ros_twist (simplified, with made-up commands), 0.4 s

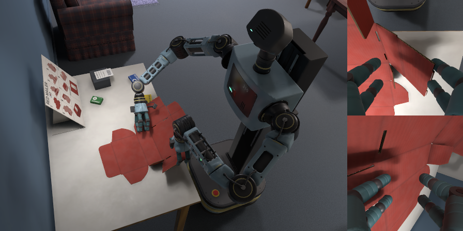R 499 -178 682, 13 81 -58, -11 59 80, 40, tips 19 -28 131, 19 28 131, -19 27 131, -19 -28 131. L 400 74 792, 0 -4 -100, 2 100 -4, 70, tips 19 43 131, 19 -43 131, -19 -43 131, -19 43 131. Base. Camera 679 623 1839, -25 -57 -79, -94 34 5

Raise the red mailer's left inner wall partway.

right_twist: {linear: {x: 0.000, y: -0.001, z: -0.001}, angular: {x: 0.01, y: 0.00, z: 0.00}}
right_gripper: {position: 0.040}
right_thumb: {thumb_x: 0.000, thumb_y: 0.000, thumb_z: 0.000}
right_index: {index_x: 0.000, index_y: 0.000, index_z: 0.000}
right_middle: {middle_x: 0.000, middle_y: 0.000, middle_z: 0.000}
right_ring: {ring_x: 0.000, ring_y: 0.000, ring_z: 0.000}
left_twist: {linear: {x: 0.002, y: -0.040, z: -0.202}, angular: {x: 0.04, y: 0.01, z: 0.00}}
left_gripper: {position: 0.070}
left_thumb: {thumb_x: 0.000, thumb_y: 0.000, thumb_z: 0.000}
left_index: {index_x: 0.000, index_y: 0.000, index_z: 0.000}
left_middle: {middle_x: 0.000, middle_y: 0.000, middle_z: 0.000}
left_ring: {ring_x: 0.000, ring_y: 0.000, ring_z: 0.000}
cmd_vel: {linear: {x: 0.000, y: 0.000}, angular: {z: 0.000}}
